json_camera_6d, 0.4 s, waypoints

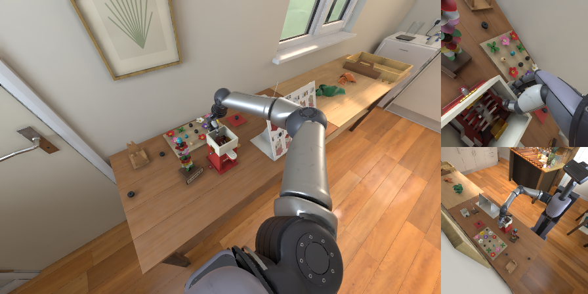R -26 -69 721, 19 79 58, -62 -36 69, 20, tips 12 23 104, 17 56 105, 3 55 105, -10 55 102. Base. Head -35 50. Camera 685, 0 -64 -77
{"arm": {"position": [-0.026, -0.069, 0.721], "rotation": [-0.759, 0.492, -0.426, -0.624, -0.362, 0.693], "gripper": 0.020, "thumb": [0.012, 0.023, 0.104], "index": [0.017, 0.056, 0.105], "middle": [0.003, 0.055, 0.105], "ring": [-0.010, 0.055, 0.102]}, "base": [0.000, 0.000, 0.000], "head": [-0.610, 0.871]}

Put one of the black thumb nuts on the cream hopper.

{"arm": {"position": [-0.027, -0.114, 0.668], "rotation": [-0.759, 0.492, -0.426, -0.624, -0.362, 0.693], "gripper": 0.020, "thumb": [0.012, 0.023, 0.104], "index": [0.018, 0.056, 0.105], "middle": [0.003, 0.055, 0.105], "ring": [-0.010, 0.055, 0.102]}, "base": [0.000, 0.000, 0.000], "head": [-0.609, 0.871]}
